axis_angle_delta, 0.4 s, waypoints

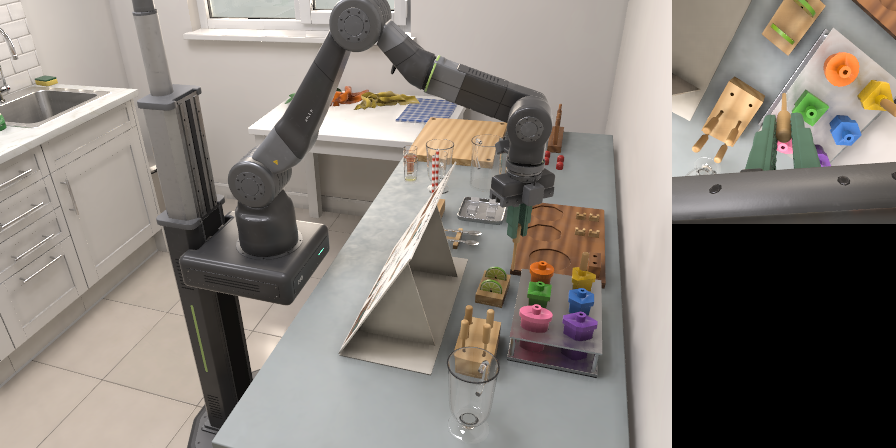R 645 -32 1075, -1 -1 -100, 77 64 -1, 12. Base. Camera 705 -1079 1685, -34 80 -50, 93 36 -6

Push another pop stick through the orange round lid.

position: 5.2 6.6 0.6; rotation: 0.30 -0.60 0.75 0.6; gripper: 0.0
base: 0.0 0.0 0.0
